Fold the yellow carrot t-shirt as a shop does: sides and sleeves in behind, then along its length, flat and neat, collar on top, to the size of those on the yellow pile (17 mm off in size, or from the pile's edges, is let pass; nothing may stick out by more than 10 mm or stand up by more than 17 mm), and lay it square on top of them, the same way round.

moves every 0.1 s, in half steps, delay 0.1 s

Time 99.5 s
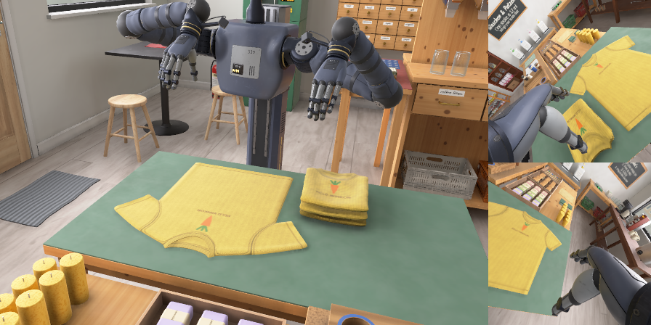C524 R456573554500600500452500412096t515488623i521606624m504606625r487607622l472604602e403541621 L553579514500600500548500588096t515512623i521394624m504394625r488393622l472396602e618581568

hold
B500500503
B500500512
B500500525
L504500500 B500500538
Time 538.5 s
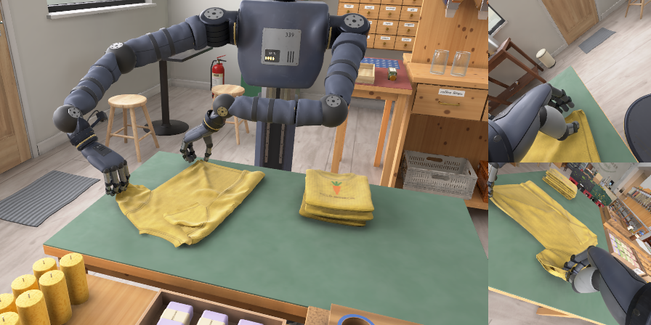C524 R416634497507600502592494460000t516552620i527558626m505552623r488550622l472552609e405561574 L467636556506600507595497468029t515475624i521431625m504431625r488430622l473428609e565585530

Lm500496500
hold
Lt500501500
hold
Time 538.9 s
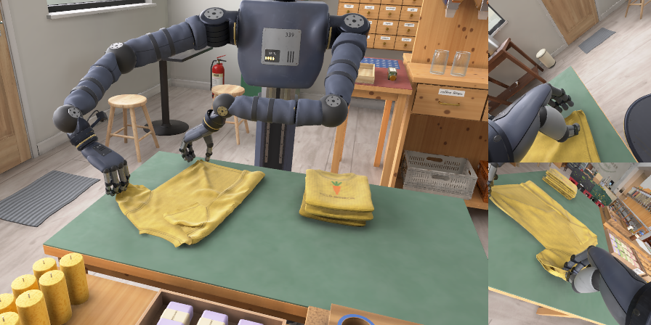C524 R416634497507600502592494460000t515552620i527558626m505552623r488550622l472552609e405561574 L467636556506600507595497467038t515480624i521427625m504427625r488427622l473425609e565585530

hold
L500504500
L498506502t500499500i499501500m500501500r500501500
L496508502
L494508501l500501500
L496508500t500499500
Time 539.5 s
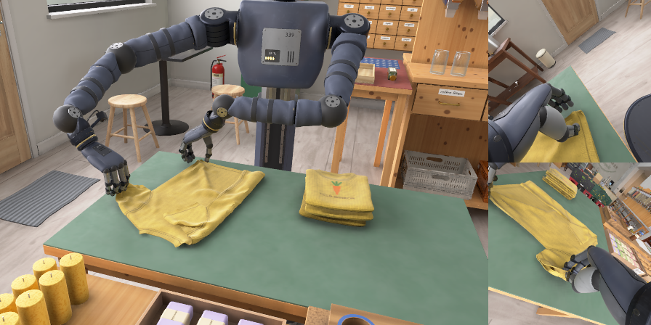C524 R416634497507600502592494460000t515552620i527558626m505552623r488550622l472552609e405561574 L467637556506600507595497468037t515479624i521428625m504428625r488427622l473425609e565585531

L496508502r500501500
R502498500 L496510502t501495500i500503500m500502500l500501500
L496508502t500497500m500503500r500503500l500503500
L500504500t501492498i500505499m500503499r500506500l500506500
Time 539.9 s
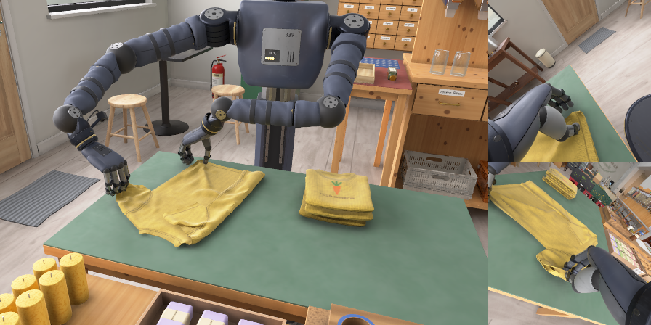C524 R416634497507600502592494460000t515552620i527558626m505552623r488550622l472552609e405561574 L466639556506600507595497467034t515477624i521429625m504428625r488428622l472426609e564586532

Lt500498500i500503500m500503500r500503500l500503500
R500500500 L504500500t500493499i500504500m500502500r500505500l500505500
L506500499t499501501i501501500m500502500r500502500l500502500
Lt500497500i500502500r500505500l500505500
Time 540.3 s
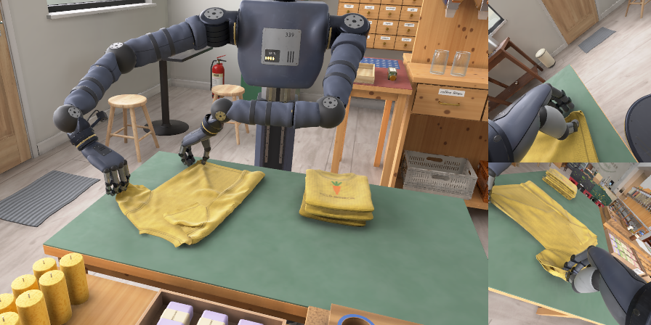C524 R416634497507600502592494460000t515552620i527558626m505552623r488550622l472552609e405561574 L466639556506600507595497467024t515472624i520433625m504432625r488433622l472431609e564586532

L504500498t501488497i500507498m500505499r500504500l500504500
L504500498t500500501i500499500m500500501r500503500
L506500499t500492498i500504499m500503499r500502500l500502500
L506500499t502482493i500510497m500506498r500502500l500502500
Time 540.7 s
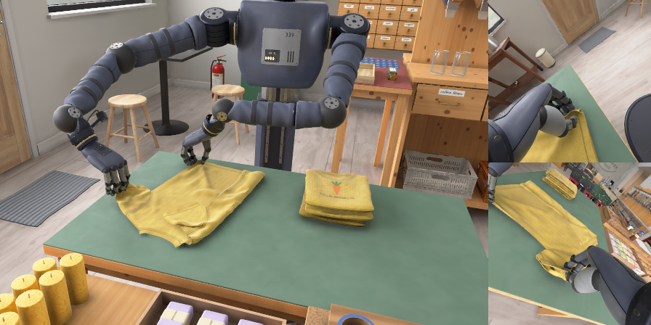C524 R416634497507600502592494460000t515552620i527558626m505552623r488550622l472552609e405561574 L467639556506600507595497467013t516464623i521438624m504435625r488438622l472436609e565586532

L506500497t504469485i499518494m500510496l500502500
Lt503477488r500502500l500502500
L504500500i499514495m500505499r500502500l500502500
L504500500t503480490r500503500l500503500
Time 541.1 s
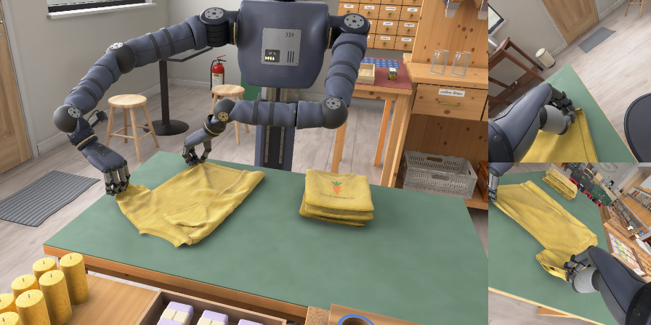C524 R416634497507600502592494460000t515552620i527558626m505552623r488550622l472552609e405561574 L468639555506600507595497467000t516454620i520441624m504443622r488440622l472438609e566586531

L506500499i500516494m501504499
Lt503480490i500518494m501505499r500503500l500503500
L504500498t503480489
Lt503479489i498519493m500506498r500502500l501502500
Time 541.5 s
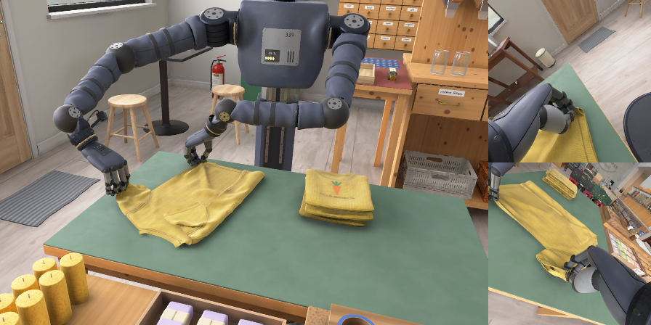C524 R416634497507600502592494460000t515552620i527558626m505552623r488550622l472552609e405561574 L469639555506600507595497468000t516453620i522440625m505444623r488443622l472442609e566587531

L502498500i498519492r500502500l501502500
Li498520492m500506498r500502500
Lt503478488m500507498
Lr500501500l500501500
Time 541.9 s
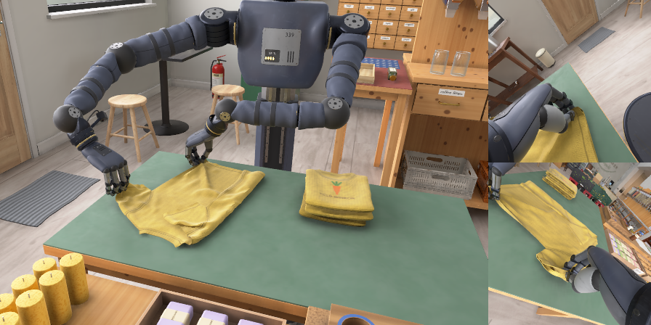C524 R416634497507600502592494460000t515552620i527558626m505552623r488550622l472552609e405561574 L469639555506600507594497467000t516452620i521441625m504444623r488446622l473444609e567587531

Li502521491m501507497r500501500
Ll500501500
Lt504477488r500501500
Li494518492l500501500
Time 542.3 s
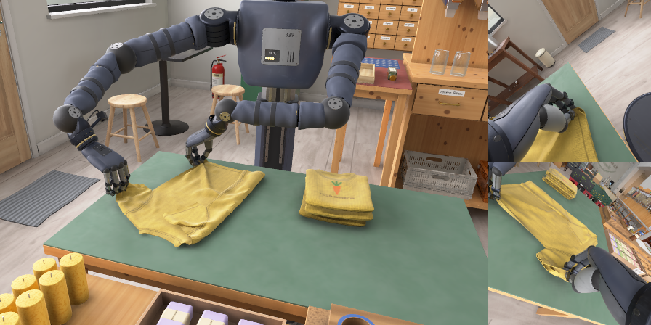C524 R416634497507600502592494460000t515552620i527558626m505552623r488550622l472552609e405561574 L469639555506600507595497467000t516451620i526443625m504445624r488447622l473445609e567586531

Li493517493m500508497r500501500
L502494500t503479488l500501500
L504488500i496520492r500501500l500501500
L504486498t504478487m501509496r500502500l500501500
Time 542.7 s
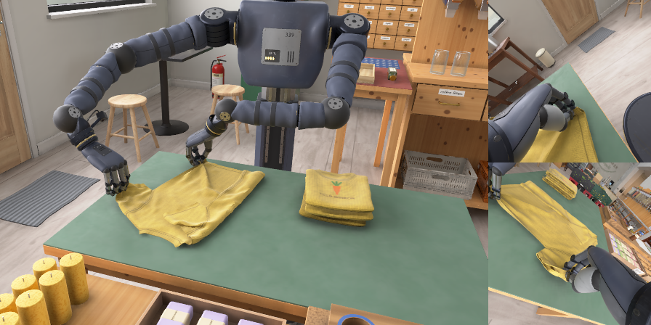C524 R416634497507600502592494460000t515552620i527558626m505552623r488550622l472552609e405561574 L469639555506600507595497467000t515450620i525443625m504444624r488448622l473446609e567586531

L504486498t504478487l500501500
L504486498i492513494m501510496l500502500
L504488498
hold
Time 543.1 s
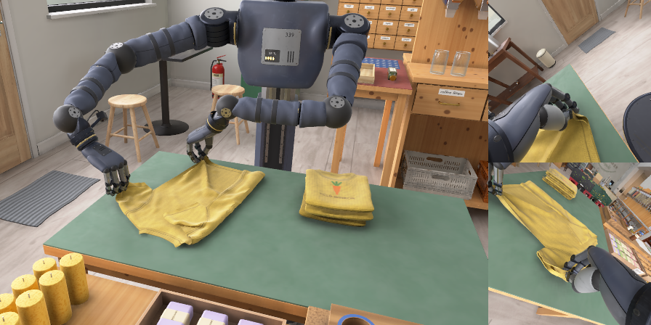C524 R416634497507600502592494460000t515552620i527558626m505552623r488550622l472552609e405561574 L470636555506600507595497467000t515448619i528449624m503444625r488450622l472448609e568585530

Li493514493r500501500
hold
Lt506480488i496517492
Lm503512494
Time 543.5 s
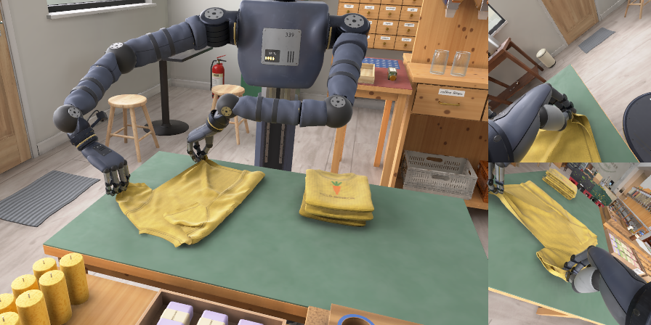C524 R416634497507600502592494460000t515552620i527558626m505552623r488550622l472552609e405561574 L470635554506600507595497467000t510447618i519446625m502443626r488450622l473449609e568585529

hold
Lt508480489
hold
R502496500
R509486495502500502500 L502496500500502502500
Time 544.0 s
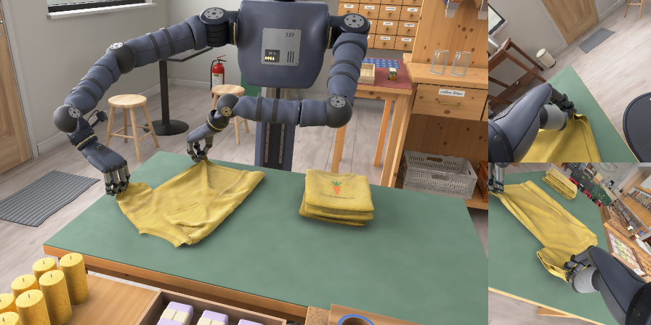C524 R416634497507600502592494460000t515552620i527558626m505552623r488550622l472552609e405561574 L470635554506600507594497467000t511447619i522446625m503442627r488451622l473449609e568585529

R519474488 L506492497500504504500m501514493
R524470485500502502500 L508490497502502504500
R524472485500502504500 L508492497502502504500
R522472485e499484494 L508492497502504504500
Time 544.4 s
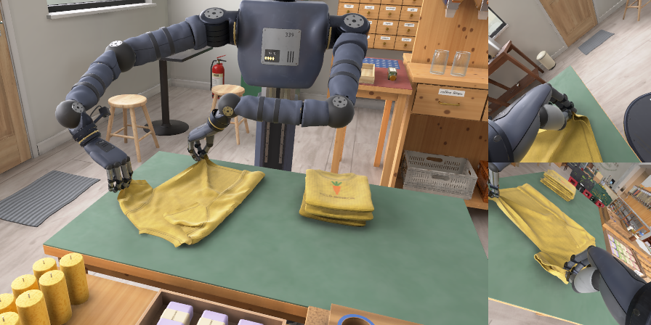C524 R420629495506600503591496460000t515552620i527558626m505552623r488550622l472552609e405559574 L471634554504600508594499466000t511446619i522446625m503441627r488450622l473449609e569585529

R522472485500502502500e499484490 L508492497502502504500
R525474487502502502500e499484494 L507492495500502504500
R525474487502502502500 L508492497501502506500
R526474485500502502500 L508490497503504506500
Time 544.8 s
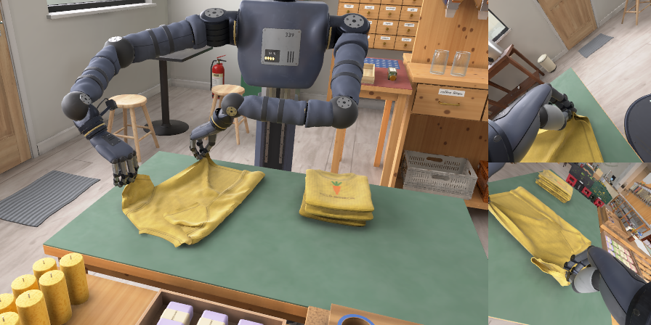C524 R424624492504600504591498459000t515552620i527558626m505552623r488550622l472552609e404556572 L472632553502600509593502464000t511446619i522446625m503441627r488451622l473449609e572585528

R526474485500502502500 L509492495502504504500
R526476485502502504500 L509492495502502504500
R526474485502502504500 L509492495503502506500
R528474485500502504500 L511490495503502506500
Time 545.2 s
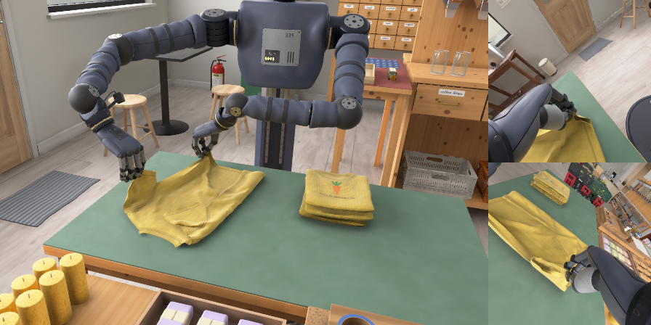C524 R430618489502600505590500457000t515552620i527558626m505552623r488550622l472552609e405554570 L474630552498599511592506462000t511446619i522446625m503441627r488451622l473449609e575585527

R530474484500504502500 L511490495501502506500
R531476486502504502500i493479491 L511490495502502504500
R529478487502502504500 L511492495502502504500
R528482485 L509494495503502506500
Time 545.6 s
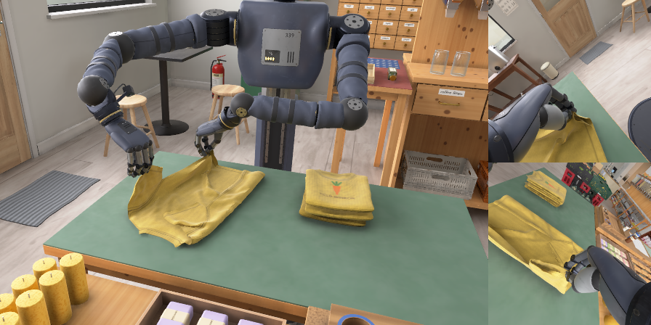C524 R436613485500600506589503455000t515552620i527558626m505552623r488550622l472552609e406552567 L476628551494599512591510461000t511446619i522446625m503441627r488451622l473449609e579586527

R529486487500502502500m500495497 L511496495503502506500
R525490487500502504500 L509496495502502504500
R523492487500502504500 L508496497500502504500
R523494489502502502500 L508498497
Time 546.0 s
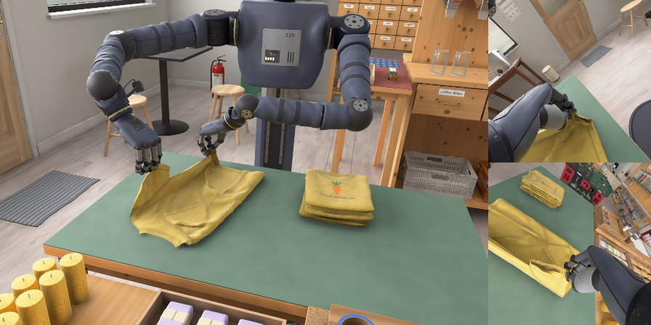C524 R442610482497600507589506454000t515552620i527558626m504552623r488550622l472552609e408551564 L478627550491599514590514459000t511446619i522446625m502441627r488451622l473449609e582586527

R521494489502502502500 L509498495502502502500
R521496489e509492487 L509498495502502502500
R517498492500502502500e507488487 L508500497500502504500
R509498495500502502500e503494496
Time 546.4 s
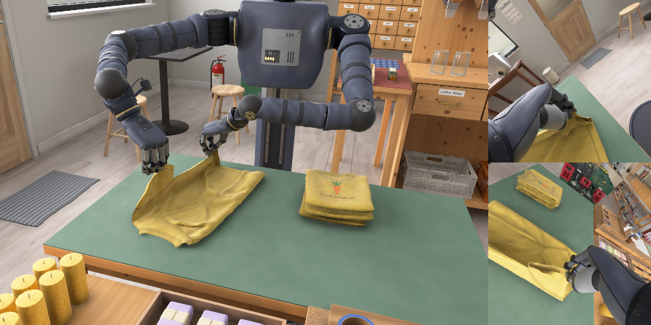C524 R446608480496600508588507453000t515552620i527557626m504552623r488550622l472552609e410550561 L480627549489598515589516458000t511446619i522446625m502441627r488451622l473449609e585586527

hold
hold
hold
hold
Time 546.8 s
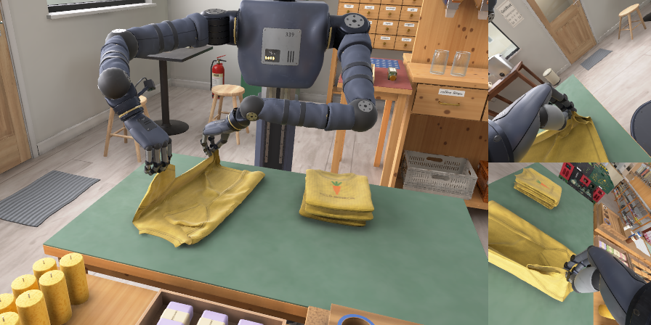C524 R448608479495600508588508452000t515552620i527557626m504552623r488550622l472552609e410549560 L480627549488598515589518458000t511446619i522446625m502441627r488451622l473449609e586587527

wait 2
R502500500 L502500500
R513504494502500502500 L506500497502500502500
R525508487502500504500 L509502495502500504500
R530510482503502506500 L513504494503500506500
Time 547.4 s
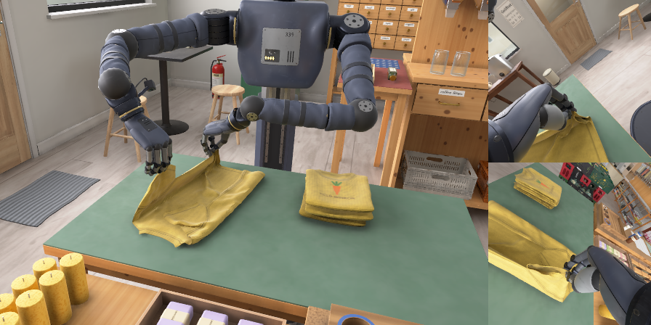C524 R449609479495599509588509453000t515552620i527557626m504552623r488550622l472552609e411549559 L481627549487598516589518458000t511446619i522446625m502441627r488451622l473449609e586587528

R530510482 L513502494503502506500
R528512485500502504500 L511502495502502504500
R527514487502502504500 L511504495502500504500
R525514487502502504500 L511506495503500506500
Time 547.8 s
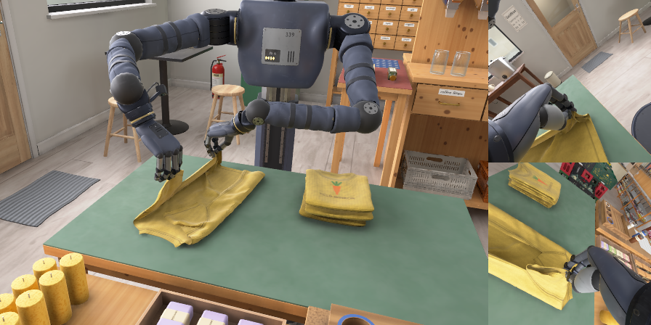C524 R455611475492599511587512452000t515552620i527557626m504552623r488550622l472552609e415550554 L483627548484597517588522457000t511446619i522446625m502441627r488451622l473449609e590588529

R527516487502502504500 L511506495503500506500
R527516487500502504500 L512506497503502506500
R523516487501502506500 L510506497503502506500
R523518487 L509506495502500504500
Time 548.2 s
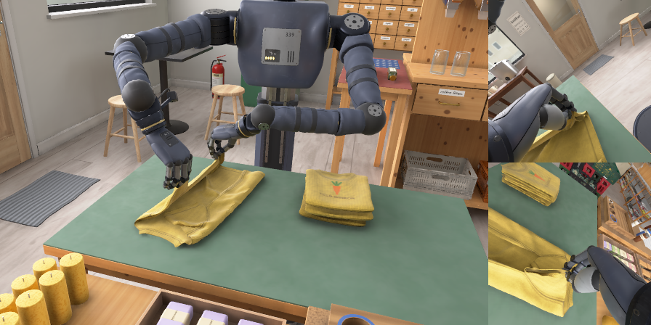C524 R460614473489599513586515451000t515552620i527557626m504552623r488550622l472552609e420551550 L485628547481596519587526458000t511446619i522446625m502441627r488451622l473449609e593590530

R523520487502502504500 L509506495503500506500
R523524487502502504500 L509508495503502506500
R523524487502500504500e526502479 L510510497503502506500
R521526487502500504500 L508510497503502506500
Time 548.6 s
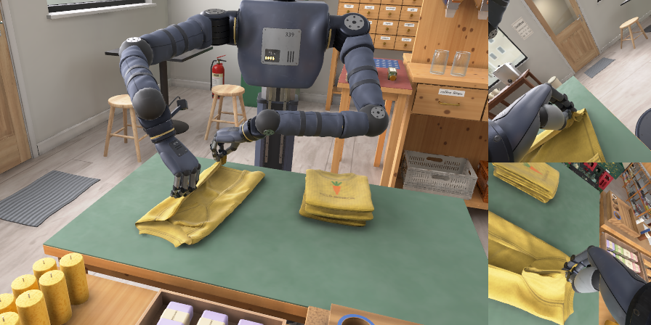C524 R465619470486598514584519450000t515552620i527557626m504552623r488550622l472552609e425553545 L488630546477595522585531457000t511446619i522446625m502441627r488451622l473449609e596592532

R521524487500502504500 L508508497505500507500
R517526492500502504500 L508508497503500508500
R513524492502502504500 L508510497503502506500
R513522494502500504500 L506510497502502504500e506502503
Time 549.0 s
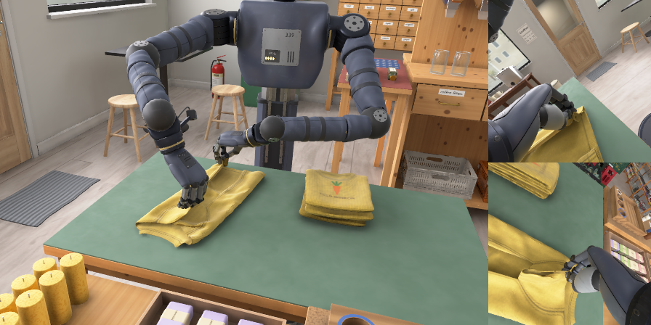C524 R469625467483597516583523449000t515552620i527557626m504552623r488550622l472552609e430554542 L489632545472593524583536458000t511446619i522446625m502441627r488451622l473449609e599595534

R513520494 L506508497502500504500
R509520495500502502500 L506506499
R509518495 L506508499502500502500
R507516495 L504508500502500504500
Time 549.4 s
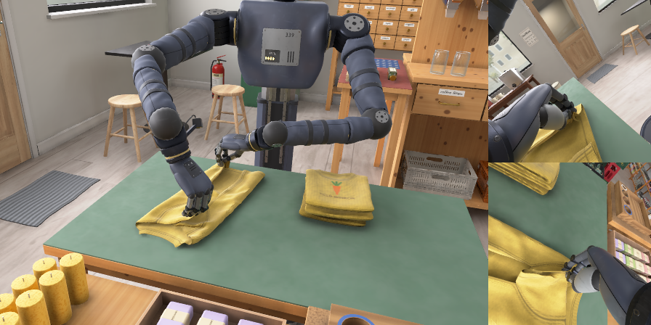C524 R471629466482597517583525450000t515552620i527557626m504552623r488550622l472552609e434557539 L490634545470592525582539458000t511446619i522446625m502441627r488451622l473449609e600595535

R507516495 L504506498
R508516497500502502500 L504506498500500504500
R506514497 L504506500
R502508500 L502504502502500502500
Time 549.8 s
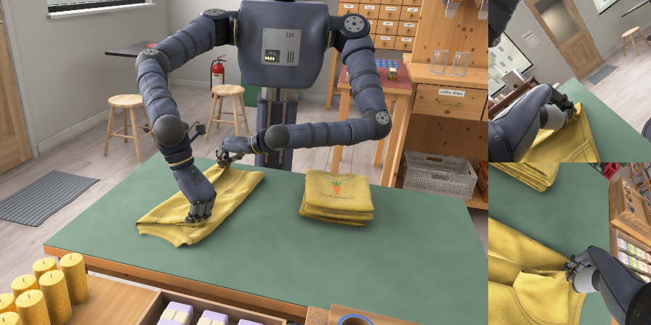C524 R473633465481597518582525449000t515552620i527557626m504552623r488550622l472552609e437559538 L491635544468591526581541458000t511446619i522446625m502441627r488451622l473449609e601597537

hold
hold
R500500500
hold
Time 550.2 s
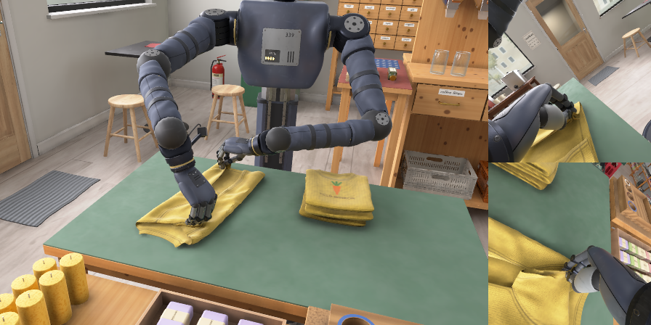C524 R473634465481596518582526448000t515552620i527557626m504552623r488550622l472552609e438559538 L491636544466590527581542459000t511446619i522446625m502441627r488451622l473449609e602597538

hold
R502502500 L502500502
L504502503
R502504500 L507502505
L507502505
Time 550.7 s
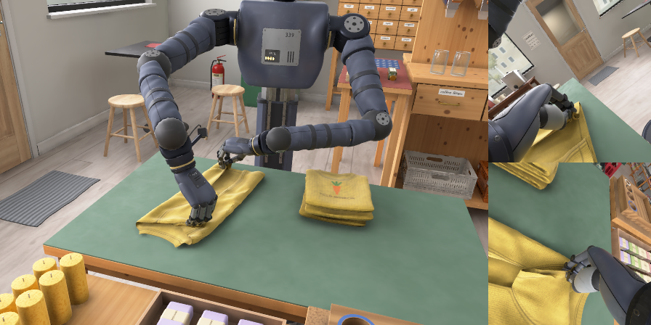C524 R474635465481596518582526448000t515552620i527557626m504552623r488550622l472552609e438559538 L492636545466590527581542459000t511446619i522446625m502441627r488451622l473449609e602597538

R502504500 L506502503
R502502498498500496500t504519489m500495498 L506502503t507482490
R502500498493500489500t502508496i494486495m500499500r500503500l500503501 L504500502498500496500t506493496i498511495m502510495r500497500l500497500
R502498500490500483500t501490503i495497498m500506502r500508500l500508501 L504500500497498494500t504510504i499500499m502503498r500493500l500494500
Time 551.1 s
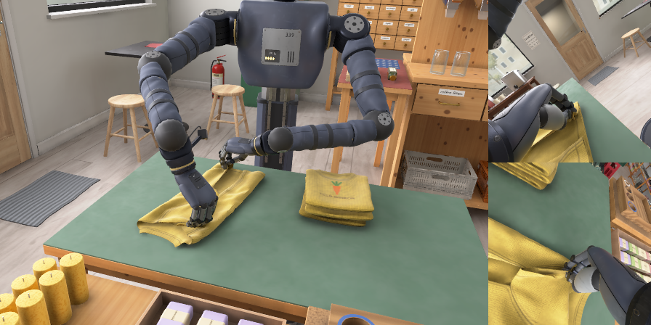C524 R474635465482597517582525448000t515552620i527557626m504552623r488550622l472552609e438560538 L493636545466590527581542459000t511446619i522446625m502441627r488451622l473449609e603598538

R502500500487500479500t501481505i496503499m500509502r500511500l500510500 L502498500497498494500t504519505i499495500m501500498r500490500l500490500
R502498498485500478500t502479505i497503499 L504498500497498494500t504523506i499492500m501498498r500492499l500493500
R502498500487500479500t502478503i497507499m500508501r500508500l500507500 L504500498497498494500t506523505i499492500m501498497r500494500l500493500
R504496500487500479500t500491501i499505500l501506500 L504500498497498494500t502511501i500494500m500495499r500494500l500494500
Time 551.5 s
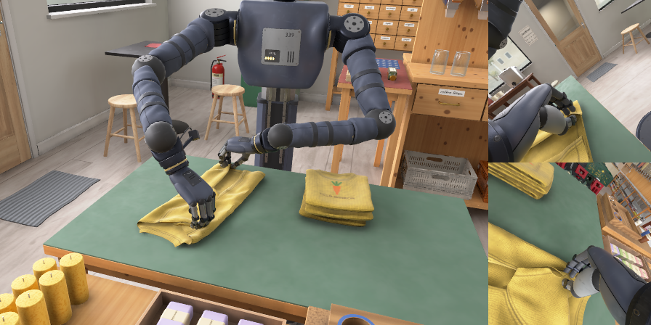C524 R475635464496600508584508447008t515536624i522560625m504560625r488560622l472561609e433564543 L494636545470592525583538459006t514462623i521442625m504441625r488441622l473440609e604596537

R504496498487500479500t499495500i500507500m500507500r500506500l501507500 L504498500495498495500t500503500m500496500
R504496498490500483500t499498500m500506500r500505500l500506500e488514516 L504498500495498495500t499501500i500497500m500496501r500495500l500495500
R504498498495500491500t500496500i500506501m500506500r500506500l500506500 L504500498497498494500m500497501
R508500497m500504500 L506498497
